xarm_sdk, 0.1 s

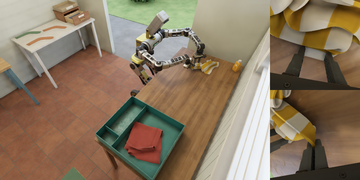R 538 43 38, 16 53 -84, 1 -85 -53, 3. L 558 185 21, 0 0 -100, -61 -79 -1, 39. Base. Camera 942 -1356 1180, -45 50 -74, 78 62 -5
right.set_servo_cartesian([538.2, 43.3, 38.3, -147.5, -8.1, -4.3])
right.set_gripper_position(22)
left.set_servo_cartesian([558.0, 184.8, 21.2, -179.7, -0.1, -37.8])
left.set_gripper_position(304)
base.move(0.0, 0.0, 0.0)

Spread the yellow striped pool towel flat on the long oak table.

right.set_servo_cartesian([538.2, 43.3, 38.3, -147.4, -8.1, -4.3])
right.set_gripper_position(4)
left.set_servo_cartesian([558.0, 184.7, 17.2, -179.7, -0.1, -37.8])
